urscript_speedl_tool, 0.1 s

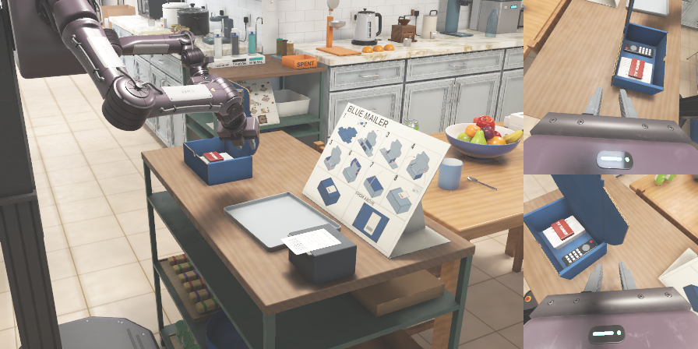R -49 540 1555, 20 73 66, 98 -11 -18, 30. L -172 525 1928, 39 75 -53, -80 0 -60, 30. Base. Camera 1545, 0 38 93, 100 1 0

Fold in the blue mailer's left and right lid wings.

speedl(in_tool([0.018, 0.078, -0.005, 0.50, 0.03, -0.44]), a=5) # right
rq_move(186) # right
speedl(in_tool([0.000, 0.000, 0.000, 0.00, 0.00, 0.00]), a=5) # left
rq_move(184) # left
set_base([0.000, 0.000, 0.00])
